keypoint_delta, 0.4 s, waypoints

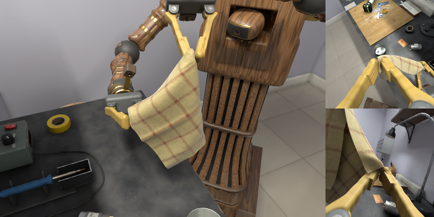R -60 341 394, 23 -29 -93, -97 0 -24, 1. L 58 197 408, 5 68 -73, -100 0 -6, 2. Camera 1261, 1 62 79, 100 -2 0

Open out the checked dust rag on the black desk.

R500500500496500499504500501 L502500500502500500493500499
